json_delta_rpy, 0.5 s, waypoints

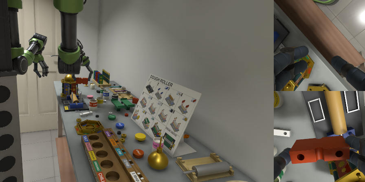R 452 138 165, -1 -1 -100, -77 64 0, 71, tips 0 -44 145, 12 44 146, -12 44 146. L 335 413 151, 6 -34 -94, -16 92 -35, 32, tips 0 25 145, 12 -24 147, -12 -24 147. Base. Camera -379 -850 456, 81 53 -26, 57 -82 10

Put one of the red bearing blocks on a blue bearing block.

{"right": {"position": {"x": -30.0, "y": 56.6, "z": -11.9}, "rotation": {"roll": 0.0, "pitch": -0.7, "yaw": 10.8}, "grip": 0.45, "thumb": {"thumb_x": 0.0, "thumb_y": 14.1, "thumb_z": -1.0}, "index": {"index_x": 0.0, "index_y": -12.9, "index_z": -1.0}, "middle": {"middle_x": 0.0, "middle_y": -11.8, "middle_z": -0.9}}, "left": {"position": {"x": -0.1, "y": -0.1, "z": 0.0}, "thumb": {"thumb_x": 0.0, "thumb_y": -0.7, "thumb_z": -0.1}, "index": {"index_x": 0.0, "index_y": -0.1, "index_z": -0.1}, "middle": {"middle_x": 0.0, "middle_y": -0.1, "middle_z": -0.1}}, "base": {"forward": -0.1, "left": 0.2, "turn_left": 0.0}}
